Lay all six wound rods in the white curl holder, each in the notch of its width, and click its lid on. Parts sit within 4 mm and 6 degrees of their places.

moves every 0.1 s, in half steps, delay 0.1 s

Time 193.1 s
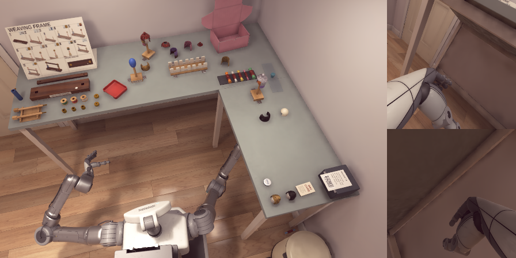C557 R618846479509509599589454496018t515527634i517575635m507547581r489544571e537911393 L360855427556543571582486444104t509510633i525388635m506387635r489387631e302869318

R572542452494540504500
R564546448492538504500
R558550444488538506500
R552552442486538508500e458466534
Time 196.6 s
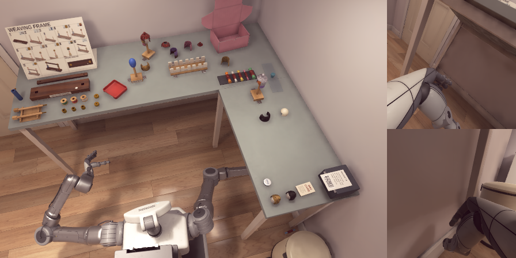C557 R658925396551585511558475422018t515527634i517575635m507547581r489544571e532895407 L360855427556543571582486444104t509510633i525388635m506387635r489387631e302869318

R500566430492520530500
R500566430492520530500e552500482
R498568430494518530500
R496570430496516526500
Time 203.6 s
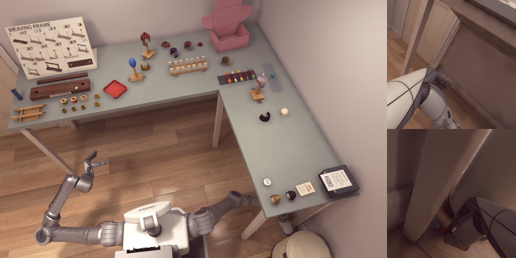C557 R665980338511599497536494407004t516535635i517560636m507549568r489546560e566911374 L360855427556543571582486444104t509510633i525388635m506387635r489387631e302869319

R476486512t500514496i502487496
R472482520t500514496
R460474534t500514496i502487495
R444464550t500514496
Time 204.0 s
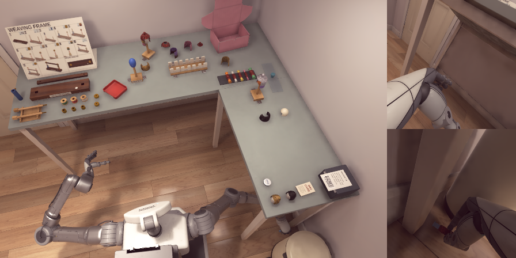C557 R661977340511599497536494407004t516535635i517561636m507549568r489546560e562911379 L360855427556543571582486444104t509510633i525388635m506387635r489387631e302869319

R454450562t500514496
R484436570t500515495
R504430574t500515496
R512428576t500514496e506452538
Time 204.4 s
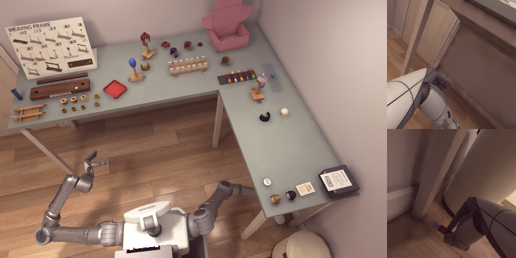C557 R652967353511599497536493407004t516535635i517560636m507549568r489546560e552907391 L360855427556543571582486444104t509510633i525388635m506387635r489387631e302869319

R510434570500498496500t500514496
R506440562500492488500t500514496
R504452548502488484500t500515496
R502462540502488484500t500514496
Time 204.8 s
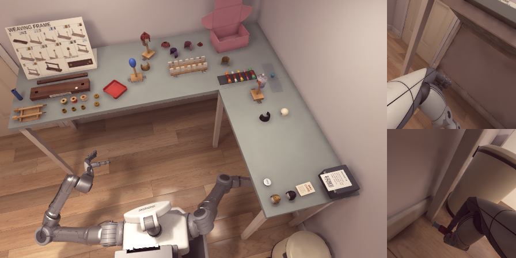C557 R655952369515599497538492408004t516535635i517560635m507549568r489546560e550899398 L360855427556543571582486444104t509510633i525388635m506387635r489387631e302869318

R502474526500492488500t500514496
R500490512500496494500t500514495
Rt500515495
Rt499514496
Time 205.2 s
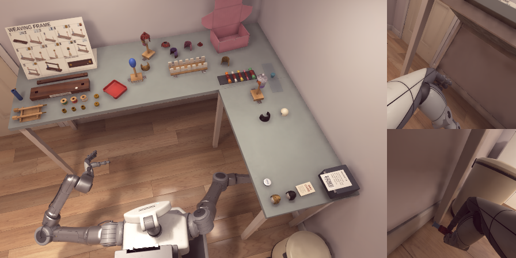C557 R655946375524597499543488411004t516535635i517560635m507549568r489546560e545899400 L360855427556543571582486444104t509510633i525388635m506387635r489387631e302869318

Rt499514496
Rt499514496
R500496502502500498500t499515496
R500484514502496494500t499515496
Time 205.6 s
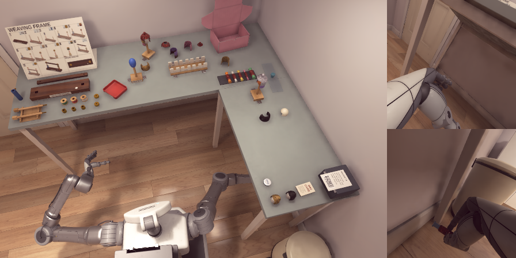C557 R655947375524597499543489411004t516535635i517560635m507549568r489546560e545899401 L360855427556543571582486444104t509510633i525388635m506387635r489387631e302869318

R500470530502490486500t499515496
R502458544502486480500t499515496e462498514
R502450552504484476500t499515496e458498516
R500442560506480472500t499515495e454502512
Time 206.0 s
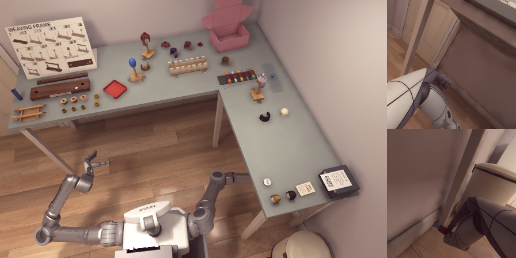C557 R656939382535594503549485414004t516535635i517560635m507549568r489546560e538898404 L360855427556543571582486444104t509510633i525388635m506387635r489387631e302869318

R500438566506478470500t499515495e452506508
R500434568508478470500t499515495
R498436568508476470500t499514496
R496436566510476470500t499514496
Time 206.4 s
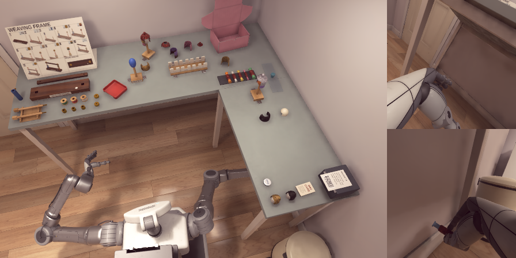C557 R657925397553584515558477422003t516535635i517560635m507549568r489546560e528899405 L360855427556543571582486444104t509510633i525388635m506387635r489387631e302869318

R496438566512476472500t499514496
R496436566512476472500t499514496e472498506
R496436566514476474500t499514496e476498506
R494434566516474474500t499514496e480500502
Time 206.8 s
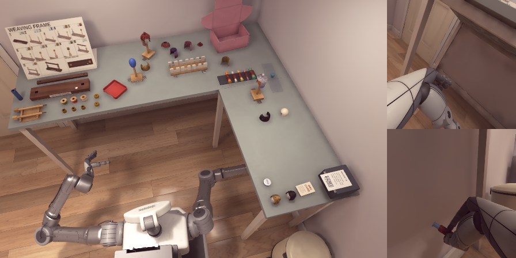C557 R657912411564571529565470430004t516535635i517560635m507549568r489546560e523899406 L360855427556543571582486444104t509510633i525388635m506387635r489387631e302869318

R492436566516474474500t499515496e482498502
R490436566516474476500t499515496e486496504
R488436566516474478500t499515496e492500500
R484434568516472478500t499514495e498508494
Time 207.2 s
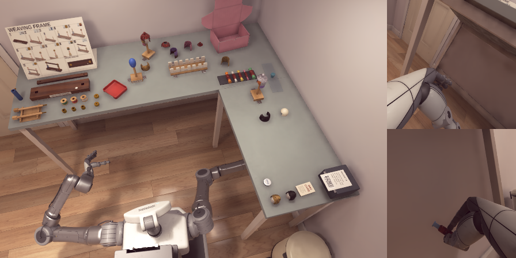C557 R655897427568554549572465440004t516535635i517560635m507549568r489546560e519898407 L360855427556543571582486444104t509510633i525388635m506387635r489387631e302869318

R482434568518472480500t499514495e504520486
R480436568518472482500t498514495
R478436568518470482500t498514496
R474434568518468484500t498515496
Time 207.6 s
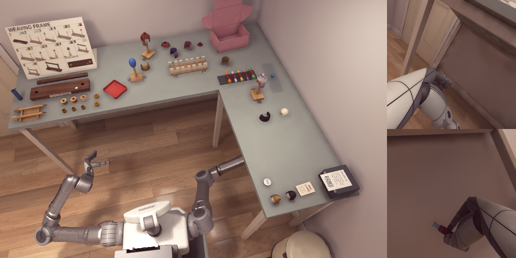C557 R651880445562534571578460452004t516535634i517560635m507549568r489546560e521903404 L360855427556543571582486444104t509510633i525388635m506387635r489387631e302869318

R468434568518468486500t498515496
R462436568518466488500t498515496
R458436568516466490500t498515496
R450438566512466492500t498515496
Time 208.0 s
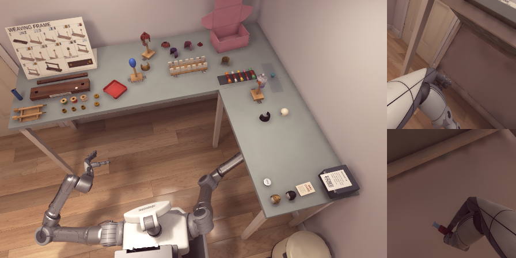C557 R642865461545518587583456466004t516535635i517560635m507549568r489546560e528908398 L360855427556543571582486444104t509510633i525388635m506387635r489387631e302869318

R444440562510464492500t498515495
R436444558508464494500t498515495
R428448554504466496500t498515495
R420452546498468496500t498514496e540512476
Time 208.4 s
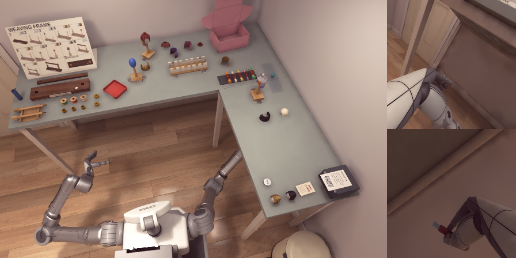C557 R628852476522510597587454485004t516535635i517560635m507549568r489546560e536911394 L360855427556543571582486444104t509510633i525388635m506387635r489387631e302869318

R412460540494468494500t498514496e540510476
R408466532490470494500t498514496
R404472526486472494500t498515496
R398478520482474490500t498515496
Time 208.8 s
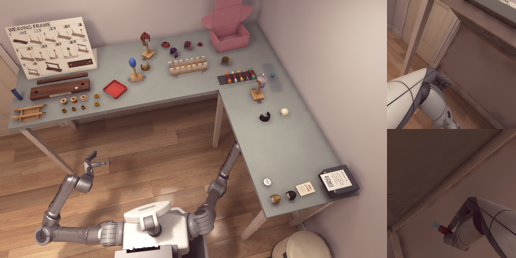C557 R607844485501515599586450507004t516535635i517560635m507549568r489546560e541912391 L360855427556543571582486444104t509510633i525388635m506387635r489387631e302869318

R396484512478476490500t498515495
R394490506476478488500t498515495
R394494500474480486500t498514495
R394500494474484484500t498514496
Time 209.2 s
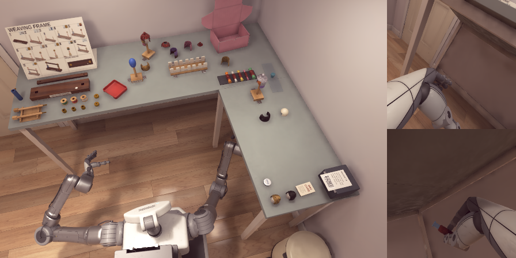C557 R586842488488529595580446526004t516535635i517560635m507549568r489546560e542912390 L360855427556543571582486444104t509510633i525388635m506387635r489387631e302869318

R394504490472486482500t498514496e506496502
R394510488472486480500t498515496
R394512484472488478500t498515496
R394514482472490476500t498515496
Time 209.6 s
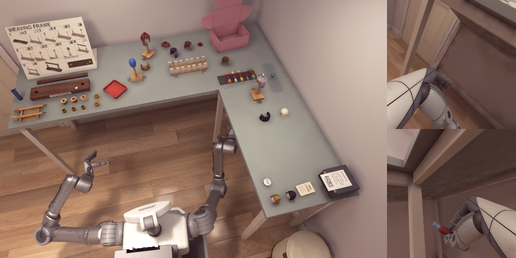C557 R562844486484549586569443545004t516535635i517560635m507549568r489546560e542911391 L360855427556543571582486444104t509510633i525388635m506387635r489387631e302869318

R396516480470492476500t498515495
R394520476470494476500t498515495
R398520474474494474500t498515495
R406520476476496474500t497514496e480484520
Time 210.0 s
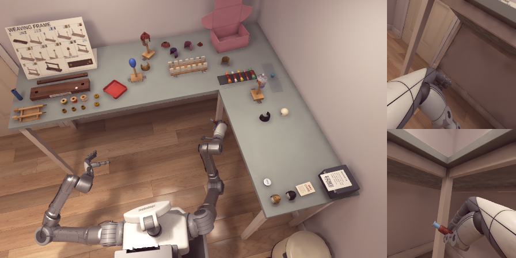C557 R535849481491570571553443563004t516535635i517560635m507549568r489546560e536908396 L360855427556543571582486444104t509510633i525388635m506387635r489387631e302869318

R420520478478498478500t497514496
R438516480482498482500t497514496
R454512484486498486500t497515496
R474506490492500492500t497515495
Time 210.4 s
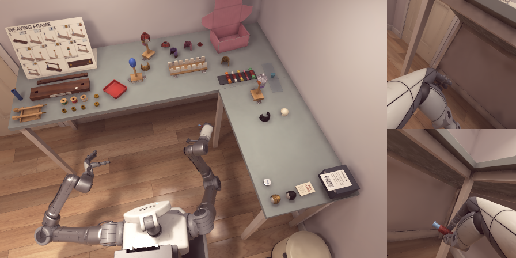C557 R520853477501579561543444571004t516535635i517560635m507549568r489546560e533906399 L360855427556543571582486444104t509510633i525388635m506387635r489387631e302869318

Rt497515495
Rt497515495
Rt497514496
Rt497514496
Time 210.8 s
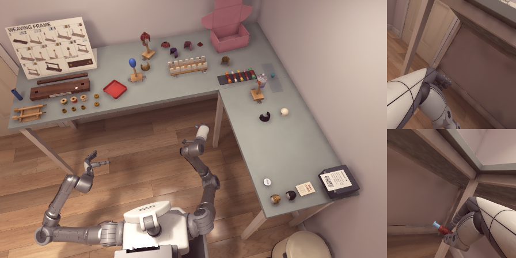C557 R517854476504581559541445573004t516535635i517560635m507549568r489546560e531905400 L360855427556543571582486444104t509510633i525388635m506387635r489387631e302869318

R502496498t497514496 L500494498
R502490498t497515496i502487495e502492500 L500488498e500492502
R502482500t497515496e504484498 L502482500e500484502
R502476500t497515495e502478498 L502476500e500478502
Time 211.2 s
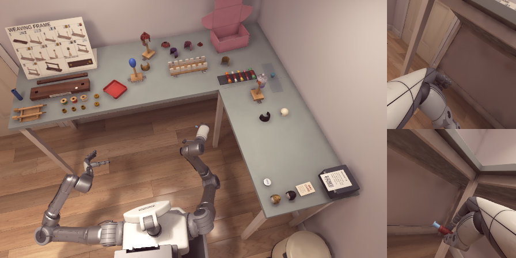C557 R517852476504581559541445573004t516534635i517560635m507549568r489546560e532903400 L360853427556543571582486444104t509510633i525388635m506387635r489387631e302867318

R500472498t497515495e500472498 L502470498e500472500
R500466498t497515495e500466498 L500464498e500466500
R502458498t497514496e500462500 L500458498e500462502
R502454500t497514496e498458504 L502452500e500458504
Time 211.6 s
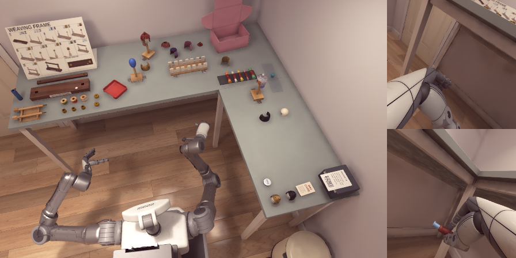C557 R517846476504581559541445573004t516535635i517560635m507549568r489546560e532898400 L359847427556543571582486444104t509510633i525388635m506387635r489387631e302862318

R502450500t497515496e498454504 L502448500e498454506
R502450498t497515495e498454504 L500450498e500454504
R502456498t497515495e500460500 L500456498e500460500
R500458500t497515495e500460500 L502458500e500460502
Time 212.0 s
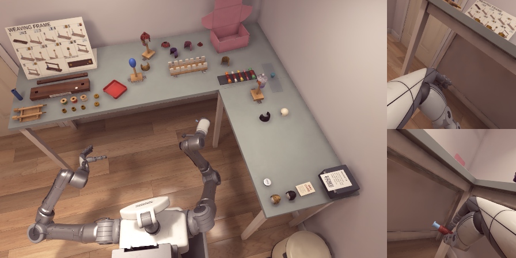C557 R517836476504581559542445573004t516535635i517560635m507549568r489546560e531888401 L359837427556543571582486444104t509510633i525388635m506387635r489387631e302852319

R500458500t497515496e500460500 L502458500e500460502
R502460498t497515496e500462498 L500460498e500462500
R502460498t497515496e500462498 L500460498e500462500
R502458498t497515495e500460500 L502456498e500460502
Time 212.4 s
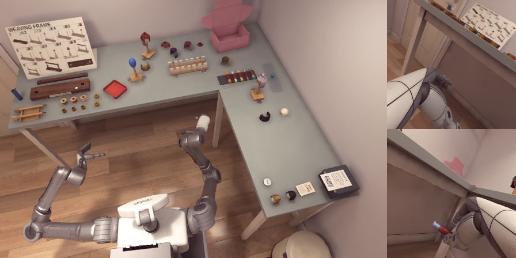C557 R517826476504581559541445573004t516534635i517560635m507549568r489546560e531877401 L359827427556543571582486444104t509510633i525388635m506387635r489387631e302841319

R500460498t497515495e500462498 L502458498e500460502
R500458498t496515495e500460500 L502458498e500460502
R502458500t496515496e500460500 L502458500e500460502
R502460500t496515496e500462498 L502458500e500462502
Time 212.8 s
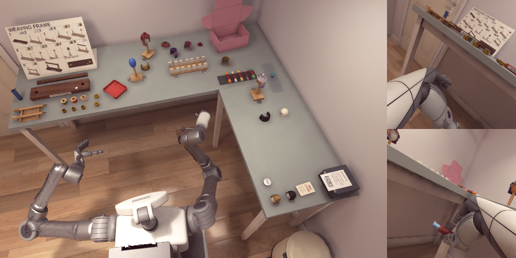C557 R517818476504581559541445573004t516535635i517560635m507549568r489546560e531870401 L360819427556543571582486444104t509510633i525388635m506387635r489387631e302835319

R502462498t496515496e500462496 L500460498e500462500
R502458498t496515495e500460500 L500456498e500460500
R502456498t496515495e498460500 L502456498e500460502
R502458498t496515495e498460498 L502458498e500460502
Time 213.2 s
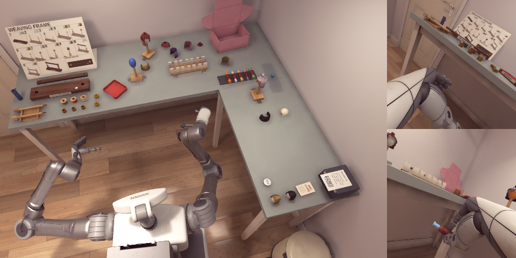C557 R517809476504581559541445573004t516535635i517560635m507549568r489546560e532862401 L359810427556543571582486444104t509510633i525388635m506387635r489387631e302826319

R500456498t496515495e500458500 L502456498e500458502
R500456500t496515495e500458500 L502456498e500458502
R502458500t496515496e500460498 L502458500e500460502
R502458498t496515496e500460498 L502456500e500458502
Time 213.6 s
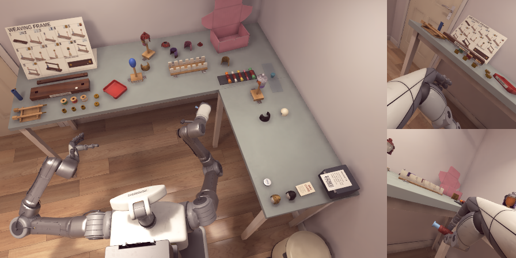C557 R517799476504581559541445573004t516534635i517560635m507549568r489546560e531850401 L360800427556543571582486444104t509510633i525388635m506387635r489387631e302814319

R502458498t496515496e500460498 L500456498e500458502
R502456498t496515495e500458500 L500454498e500458502
R502458498t496515495e500460500 L502456498e500460502
R502456498t496515495e500460500 L502456498e500460502
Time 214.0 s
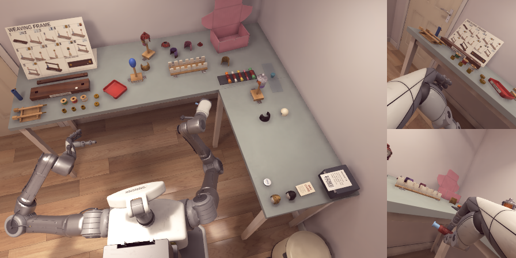C557 R517789476504581559541445573004t516535635i517560635m507549568r489546560e531841401 L359790427556543571582486444104t509510633i525388635m506387635r489387631e302805319

R502460498t496515495e500460498 L502458498e500462502
R502458498t496515496e500460498 L502458498e500460502
R502458500t496515496e500460500 L502458498e500460502
R502458500t496515496e500460500 L502456498e500460502
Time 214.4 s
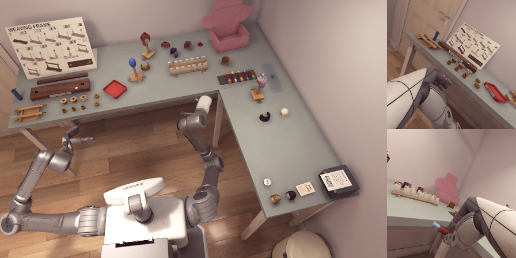C557 R517781476504581559541445573004t516534635i517560635m507549568r489546560e531834401 L359783427556543571582486444104t509510633i525388635m506387635r489387631e302798319

R502456498t496515495e500458500 L502454498e500458502
R502454498t496515495e500458500 L502454498e500456502
R502456498t496515495e500458500 L502456498e500458502
R502458498t496515495e500460500 L502458498e500460502
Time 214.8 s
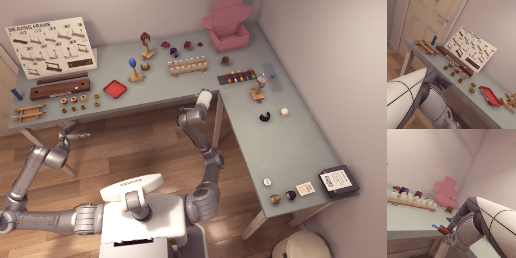C557 R517772476504581559541445573004t516535635i517560635m507549568r489546560e531825401 L360773427556543571582486444104t509510633i525388635m506387635r489387631e302789319

R502460498t496515495e500462498 L502460498e500462502
R502458498t496515496e500462498 L502458498e500460502
R502458498t496515496e498460500 L502454498e500458502
R502458498t496515496e500460500 L502456498e500460502
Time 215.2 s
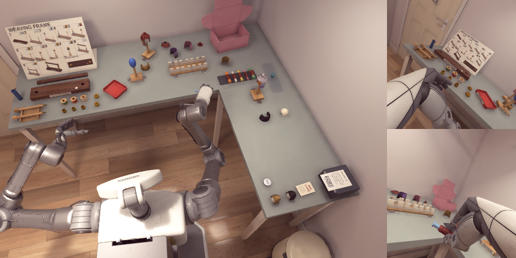C557 R517763476504581559541445573004t516534635i517560635m507549568r489546560e531816401 L360764427556543571582486444104t509510633i525388635m506387635r489387631e302780319

R502464498t496515495e500464496 L500464500e502466502
R502470498t496515495e502468492 L502470500e502470498
R502478498t496515495e502476494 L502476498e502476500
R502484498t496515495e500484498 L502482496e500484502
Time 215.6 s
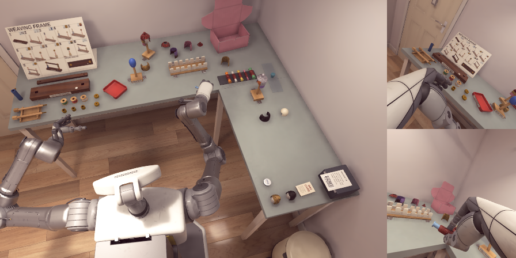C557 R517756476504581559541445573004t516534635i517560635m507549568r489546560e532807400 L359757427556543571582486444104t509510633i525388635m506387635r489387631e302771318

R502490500t496515495e498492500 L502488498e500492502
Rt496515496
Rt496515496
Rt496515496
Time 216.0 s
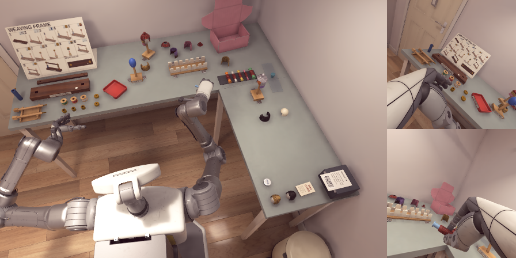C557 R517755476504581559541445573004t516534635i517560635m507549568r489546560e532806400 L359756427556543571582486444104t509510633i525388635m506387635r489387631e302770318

Rt496515495
Rt496515495
R502496498t496515495 L502496498
R502490498t496515495e500492500 L502490498e500492502
R502482498t496515495e500484500 L502482498e500484502
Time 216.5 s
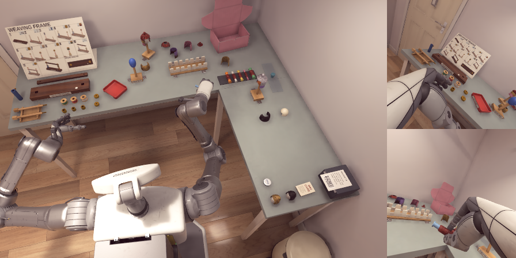C557 R517754476504581559541445573004t516534635i517560635m507549568r489546560e532805400 L359755427556543571582486444104t509510633i525388635m506387635r489387631e302770318

R502474498t496515496e500476500 L502472498e500476502
R502466498t496515496e500468500 L502464498e500468502
R502458498t496515496e500460500 L502456498e500460504
R502452498t496515495e500454504 L502450498e500454504
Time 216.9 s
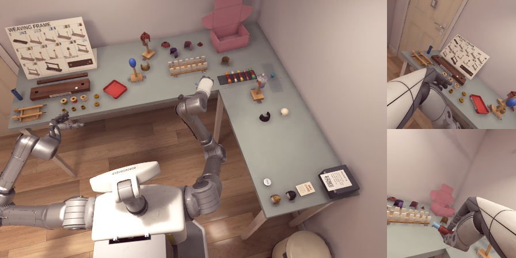C557 R517749476504581559541445573004t516534635i517560635m507549568r489546560e532800400 L359750427556543571582486444104t509510633i525388635m506387635r489387631e302764318

R502448498t496515495e498452506 L502446498e498452506
R502452498t496515495e498456504 L502452498e500456504
R502458498t496515495e500460500 L502458498e500460502
R502458498t496515495e500462500 L502460498e500460502
